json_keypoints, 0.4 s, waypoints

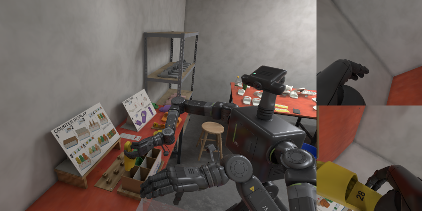R 608 -180 270, 85 -48 -21, 48 88 -2, 42, tips 15 18 124, 23 76 125, 6 74 125, -10 37 59, -22 42 50. L 531 255 426, 57 -6 -82, -82 9 -57, 96, tips 15 12 123, 21 -106 124, 4 -106 125, -13 -107 122, -28 -104 102. Base. Camera 619 619 867, -19 -90 -40, -98 20 2
{"right": {"points": [505.5, -123.0, 295.0, 593.1, -207.2, 270.4, 622.9, -152.9, 269.0], "thumb": [15.0, 18.1, 124.1], "index": [23.3, 75.7, 125.4], "middle": [6.3, 74.5, 125.2], "ring": [-9.7, 37.4, 58.5], "little": [-21.8, 41.7, 50.5]}, "left": {"points": [462.9, 262.5, 524.0, 483.9, 260.5, 392.4, 578.5, 250.4, 458.8], "thumb": [15.1, 12.0, 123.1], "index": [21.1, -105.7, 124.2], "middle": [4.0, -106.2, 125.3], "ring": [-12.5, -106.9, 121.5], "little": [-28.1, -104.4, 102.2]}, "base": [0.0, 0.0, 0.000]}

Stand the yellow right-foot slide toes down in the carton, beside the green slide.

{"right": {"points": [506.6, -121.6, 223.5, 596.8, -200.7, 199.5, 620.1, -159.4, 198.0], "thumb": [17.6, 45.1, 117.1], "index": [22.1, 61.8, 122.7], "middle": [5.8, 61.5, 121.7], "ring": [-9.9, 37.3, 58.6], "little": [-21.4, 41.7, 50.4]}, "left": {"points": [463.2, 262.6, 524.0, 484.0, 260.6, 392.4, 578.7, 250.5, 458.6]}}
